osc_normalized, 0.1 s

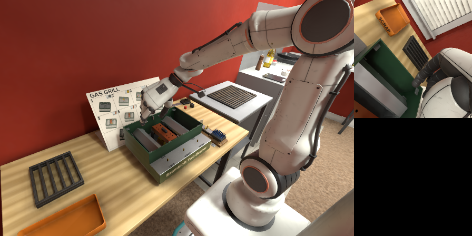R 533 57 980, 37 -1 -93, 2 100 0, 52, tips 21 16 177, 21 117 178, 9 62 106, -14 57 94, -31 55 85. Base. Camera 37 399 1401, 58 -58 -57, -67 -74 7

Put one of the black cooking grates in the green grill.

[0.041, 0.144, -0.008, 0.001, 0.033, -0.003, 0.08, 0.000, 0.000, 0.000, 0.000, 0.000, 0.000, 0.000, 0.000, 0.000, 0.000, 0.000, 0.000, 0.000, 0.000, 0.000, 0.000, 0.000, 0.000]
